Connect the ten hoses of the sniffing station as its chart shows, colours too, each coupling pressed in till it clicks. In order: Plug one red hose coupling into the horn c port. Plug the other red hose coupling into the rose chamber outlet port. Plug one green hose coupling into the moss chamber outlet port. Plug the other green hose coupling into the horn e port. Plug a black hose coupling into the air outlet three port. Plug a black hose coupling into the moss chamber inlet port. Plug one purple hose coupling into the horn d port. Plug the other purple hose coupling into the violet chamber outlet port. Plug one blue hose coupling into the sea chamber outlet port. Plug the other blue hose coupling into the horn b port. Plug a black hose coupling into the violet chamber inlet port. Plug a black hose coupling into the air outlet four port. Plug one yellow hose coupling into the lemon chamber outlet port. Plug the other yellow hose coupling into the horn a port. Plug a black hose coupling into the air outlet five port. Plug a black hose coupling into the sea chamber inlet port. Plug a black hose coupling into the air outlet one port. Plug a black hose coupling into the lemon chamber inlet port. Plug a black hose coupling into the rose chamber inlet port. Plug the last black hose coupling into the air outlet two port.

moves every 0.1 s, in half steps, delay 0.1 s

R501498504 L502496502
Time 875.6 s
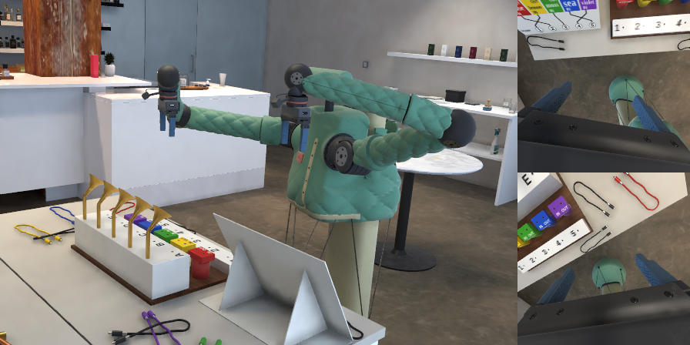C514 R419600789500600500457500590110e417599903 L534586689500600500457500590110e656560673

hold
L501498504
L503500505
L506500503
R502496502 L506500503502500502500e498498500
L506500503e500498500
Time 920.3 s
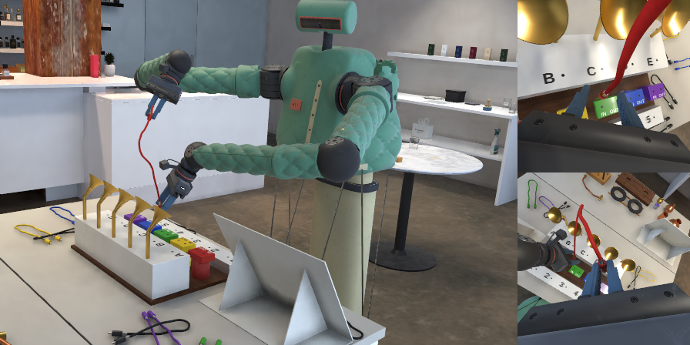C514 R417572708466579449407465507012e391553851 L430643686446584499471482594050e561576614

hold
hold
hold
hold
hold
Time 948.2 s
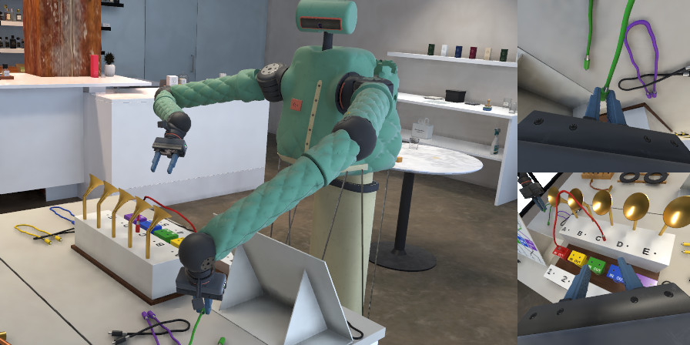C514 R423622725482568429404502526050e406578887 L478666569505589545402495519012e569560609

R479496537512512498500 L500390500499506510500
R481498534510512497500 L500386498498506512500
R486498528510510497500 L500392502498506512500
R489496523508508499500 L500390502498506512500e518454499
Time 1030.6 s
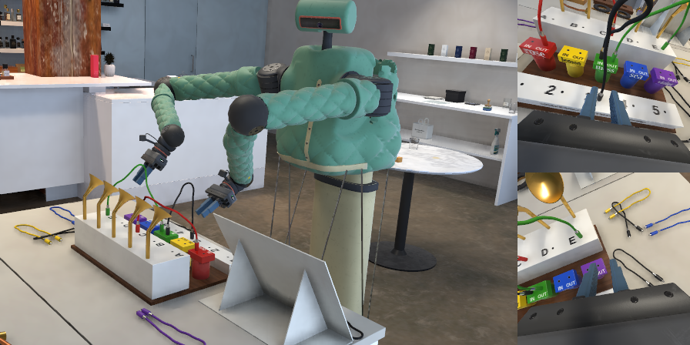C514 R397641750446576465447501585023e405568889 L460657724437552443433500574023e500556654

L532442515508496503500e491442507
L524438499514494504500
L513436478523492507500
L502426458529492510500
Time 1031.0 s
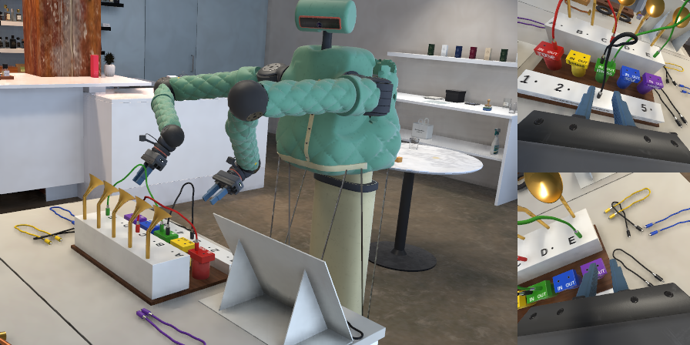C514 R397641750446576465447501585023e405568889 L465645727437555445431493572032e500546654

L493426447531490508500
L488426444533490509500
L487428446533488509500
L486424441533486509500
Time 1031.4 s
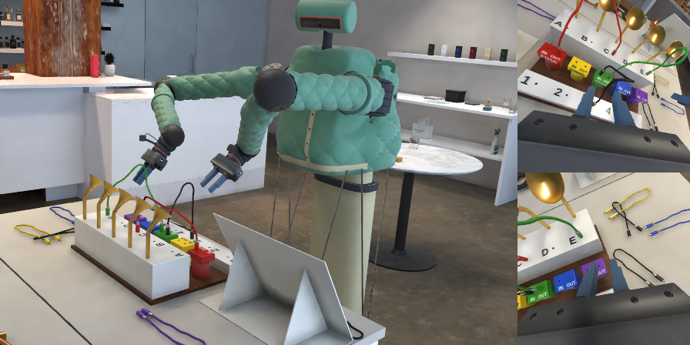C514 R398640750446576465447501585023e405568889 L463631716437563454427473563032e517535637

L486422440535486507500
L487422438535486507500
L488424438536486505500
L487428438534486505500
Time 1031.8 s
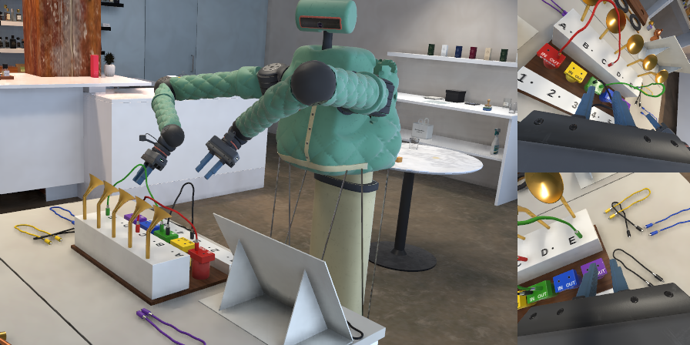C514 R397640750446576465447501585023e405568889 L460615703438570464423456546032e542528621

L485438433534484503500e607486456
L484454429534484503500e598496465
L481468421534484503500e593504471
L482484415532482500500e583518473
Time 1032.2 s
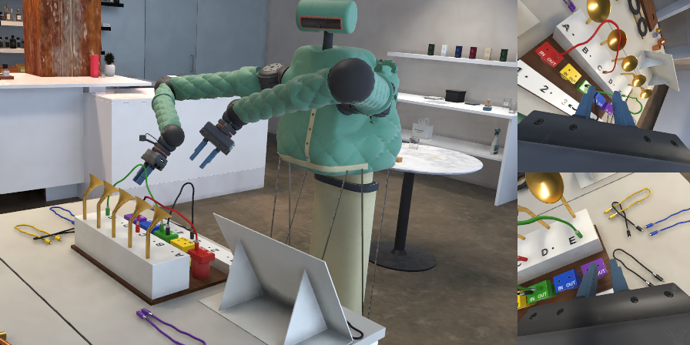C514 R397640750446576465447501585023e405568889 L457604689440576475420446525032e564524612

L481492406533482498500e574526478
L481498404535482499500e565526483
L480498408533482498500
L482498413531482498500
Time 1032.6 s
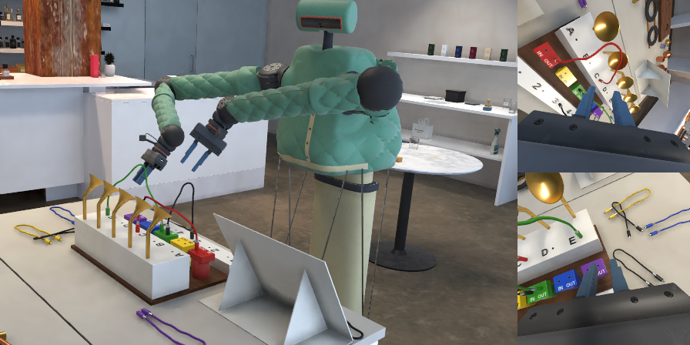C514 R397641750446576465447501585023e405568889 L452603670444582486418443501032e581527607

L482498413529482496500
L480500408531480494500
L479504404533478495500e515522496
L481510404531478494500e506524497
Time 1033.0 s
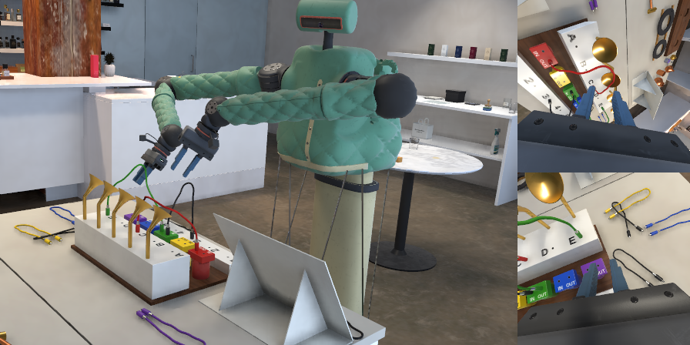C514 R397640750446576465447501585023e405568890 L447603652448585497417449477032e590531605

L480518408531480492500e496530497
L482526411532480490500e488534498
L482536413530478490500
L484540415528478490500
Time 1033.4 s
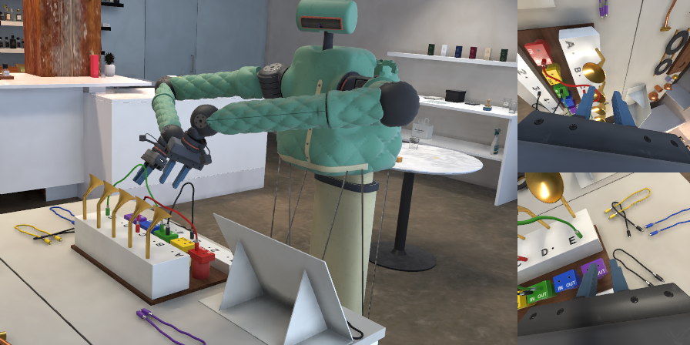C514 R397641750446576465447501585023e405568890 L443608633453588510419462455032e592536604

L484542415528478488500
L483542417528478488500
L484542425526480487500
L487546432524480487500
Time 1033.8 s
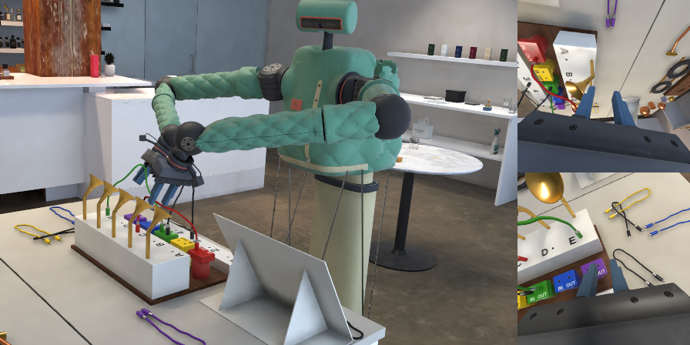C514 R397640750446576465447501585023e405568890 L439618615459589521425480436032e588544605

L489552446520482489500
L494560457518484488500e448542511
L498560471513488492500e456540510
L500554486509492495500e464536509
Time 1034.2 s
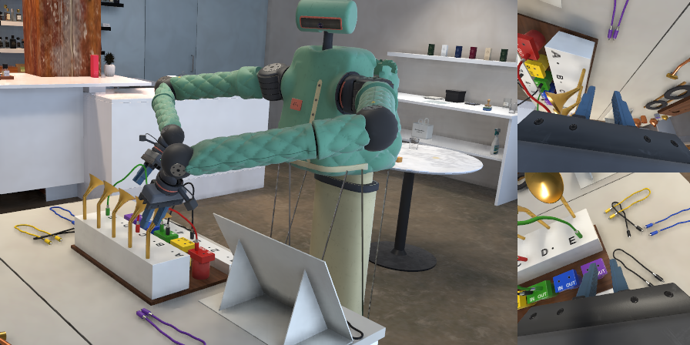C514 R397640750446576465447501585023e405568890 L436629605464588529433497426032e581552606

L503542494
L502524498
L504510503500500500500
hold
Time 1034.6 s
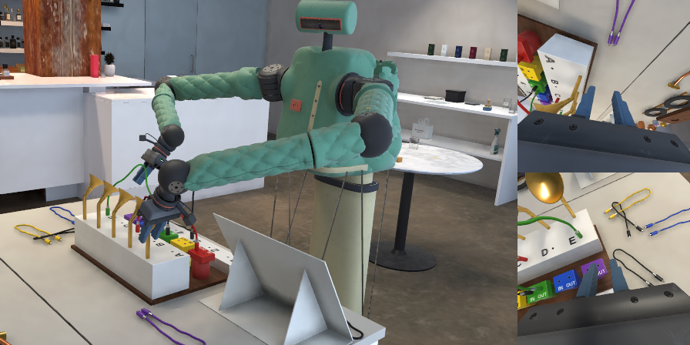C514 R397640750446576465447501585023e405568890 L436637604464588531434499425032e578556606

hold
L502498498
hold
L502498500e475484505
Le465454507
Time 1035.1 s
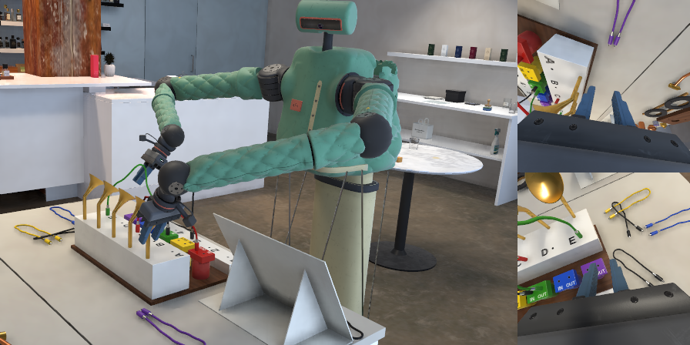C514 R397641750446576465447501585023e405568890 L436638603464588531434500425032e578557607

Le459438506
Re495502491 Le456438510
Le456450512
Le451444515
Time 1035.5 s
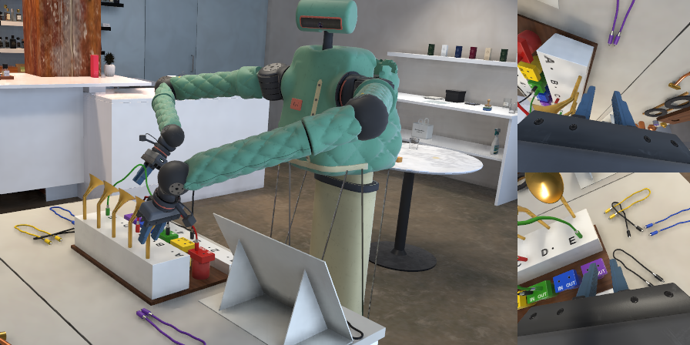C514 R398641750446577465447501585023e405568890 L436638604464588531434500425032e574544607

Le449450517
Le453452520
Le451456521
Le446460523
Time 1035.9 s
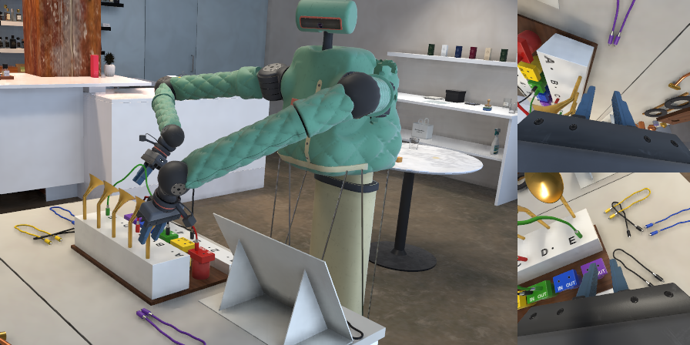C514 R397641750446576465447501585023e405568890 L436638604464588531434500425032e567531610

Le444460526
Le446466527
L504496501e444468528
Le448478525
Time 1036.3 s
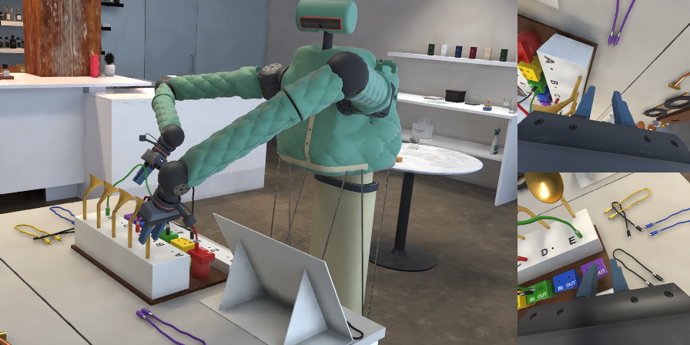C514 R397641750446576465447501585023e405568890 L436638604464588531434500425032e560519614

hold
hold
hold
hold
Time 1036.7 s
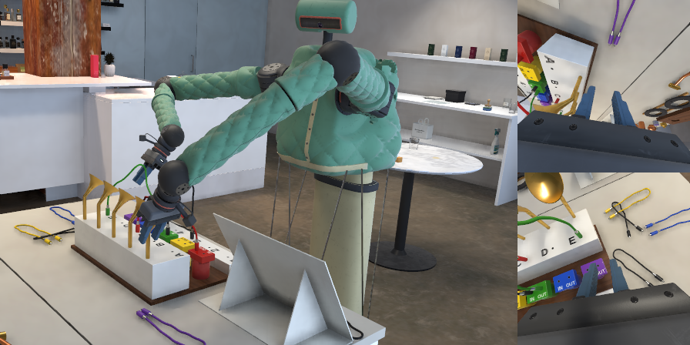C514 R397641750446576465447501585023e405568890 L436638604464588531434500425032e555514617

hold
L502506500
L502518500500500500514e486542496
L502538500e496568487
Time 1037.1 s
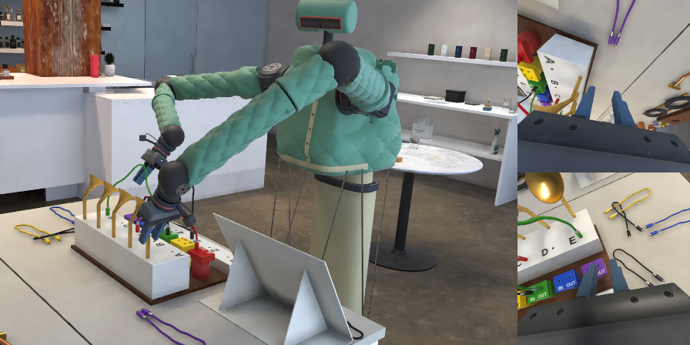C514 R397640750446576465447501585023e405568890 L436638604464588531434500425032e555514617

L502556498e501590482
L504576499e501612480
L504588499e501628482
L502594500e504638486
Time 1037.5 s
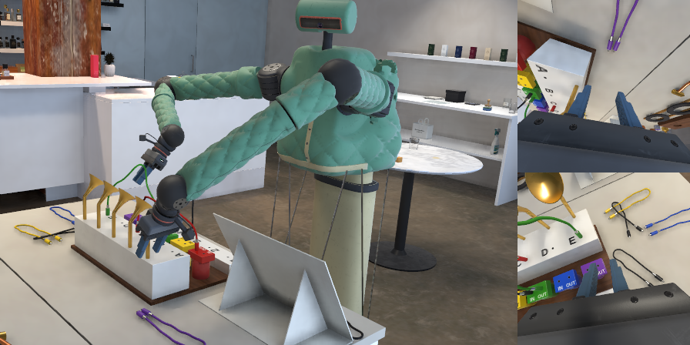C514 R397640750446576465447501585023e405568890 L436649603465588531434500425046e557528614

Re495502489 L502592500e501636494
L502580500e494618501
L504566501e483588508
L504544501e482560510
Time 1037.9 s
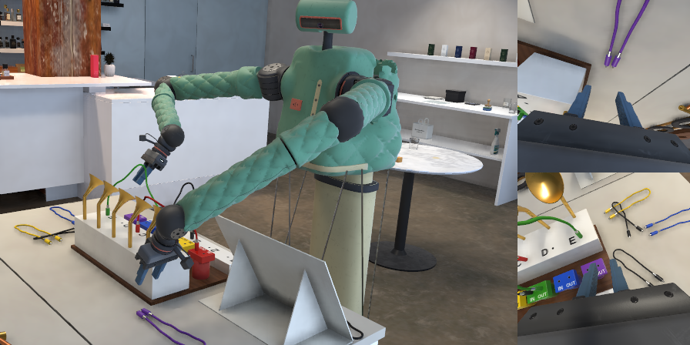C514 R397641750446576465447501585023e405568890 L435668603465588531434500425046e560551611

L502526500
L502512502
L502502502500500500500
hold
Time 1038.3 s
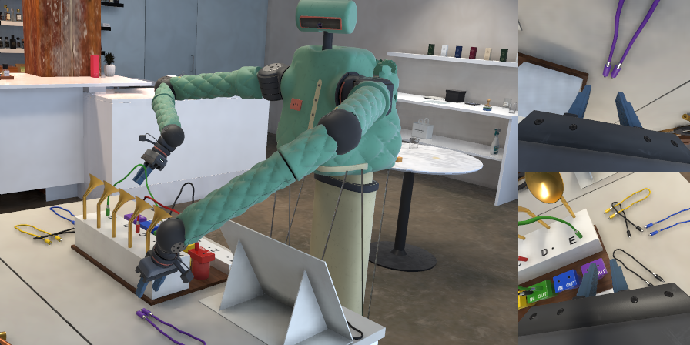C514 R397641750446576465447501585023e405568890 L436676603464588531434500425046e559557612

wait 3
L502496500
hold
hold
L502496500e479508509
Le460486515
Le447472519
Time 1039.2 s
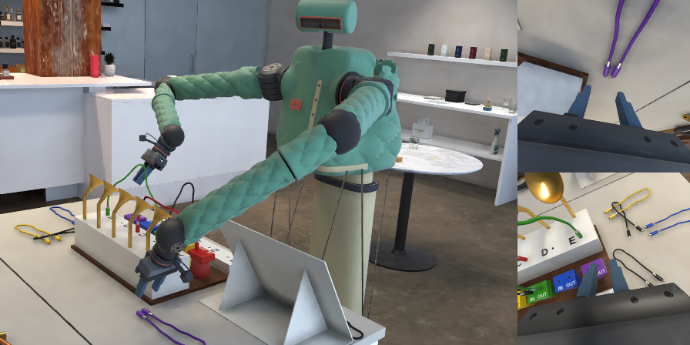C514 R397641750446576465447501585023e405568890 L435676603465588531434500425046e559556612

Le447472521
Le449478521
Le446478523
Re494502487 Le446482527
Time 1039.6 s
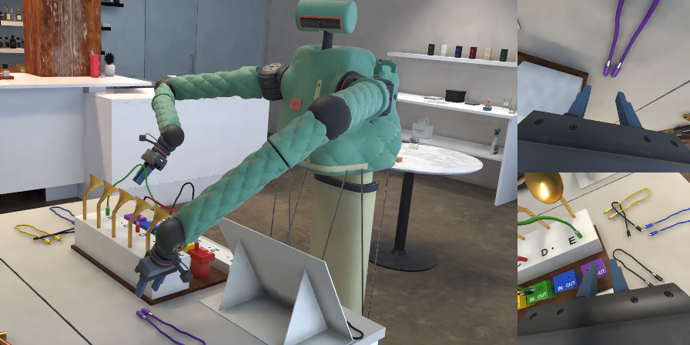C514 R397640750446576465447501585023e405568890 L435675604464588531434500425046e551547615

Le450484525
hold
Le474506515
hold
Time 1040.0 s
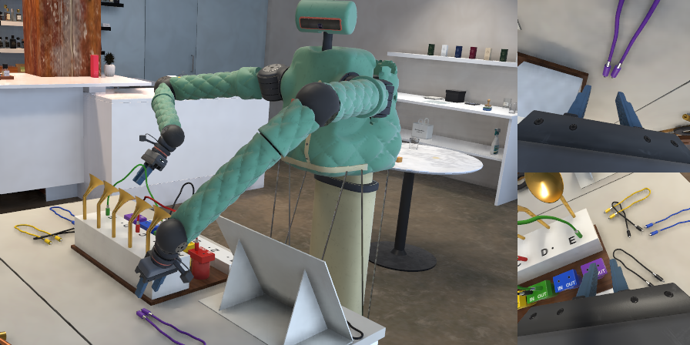C514 R397641750446576465447501585023e405568890 L435675603464588531434500425046e545541618

hold
hold
hold
L495506505500500500478e491536505
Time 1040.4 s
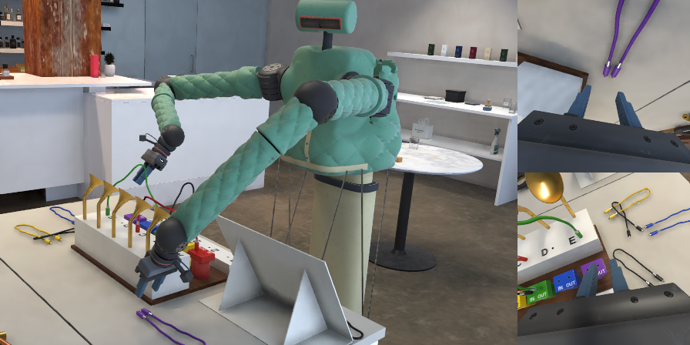C514 R397641750446576465447501585023e405567890 L435676604465588531434500425046e543540619

L488518511e490556503
L479532517500498500500e485574506
L473538520e484580510
L475544523e480584513
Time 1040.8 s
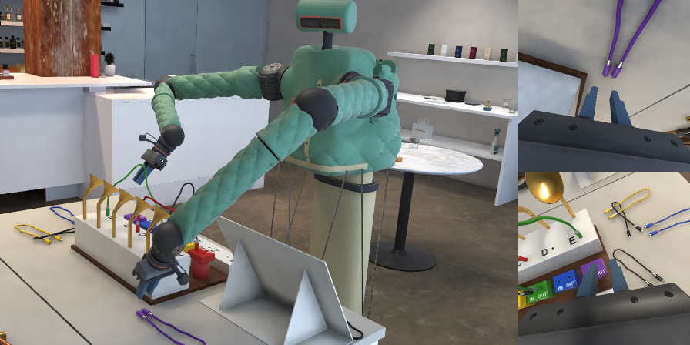C514 R397640750446576465447501585023e405567890 L432679605465588531435500424024e543545618

L479538517500498500500e480574515
L488534512e484570514
L497524506e490558511
L502516500e493550509
